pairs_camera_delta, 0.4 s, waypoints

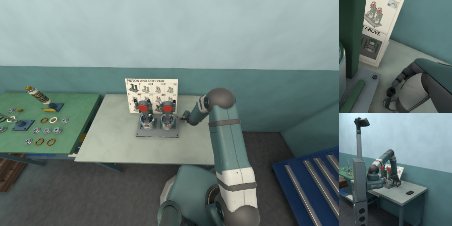R 114 51 973, -29 48 83, 26 -79 55, 18, tips 15 24 124, 16 70 125, 6 43 74. Base. Head 26 55. Camera 842, 0 -57 -82

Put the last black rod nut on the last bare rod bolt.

position x=+0 y=+1 z=+1 rotation rx=+0.1 ry=+0.0 rz=+0.0 grip=-8 thumb thumb_x=+0 thumb_y=+5 thumb_z=+0 index index_x=+0 index_y=-6 index_z=+0 middle middle_x=+0 middle_y=+0 middle_z=+0 | base forward=+0 left=+0 turn_left=+0.0 | head pan=+0.5 tilt=+0.0
